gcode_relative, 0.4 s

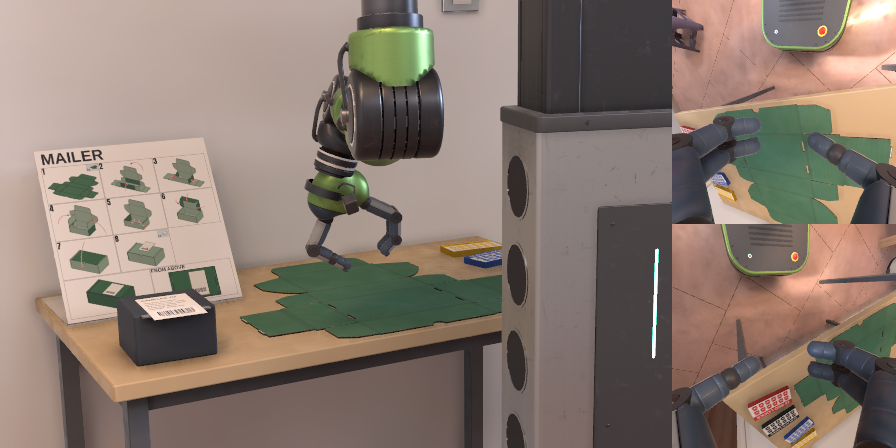R 369 -212 118, 6 37 -93, -3 93 37, 45, tips 0 -32 130, 12 31 131, -12 31 131. L 370 193 119, 6 -37 -93, 3 93 -37, 45, tips 0 32 130, 12 -30 130, -12 -30 130. Base. Camera -1163 467 492, 97 -15 -20, -15 -99 -3

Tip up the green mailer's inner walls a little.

T1 G91 G1 X-3.7 Y0.0 Z1.5 A0.0 B-0.1 C0.0 S45.6
T2 G91 G1 X-3.8 Y0.0 Z1.5 A0.0 B-0.1 C0.0 S45.4
M100 (base) 24.2 -1.6 2.4
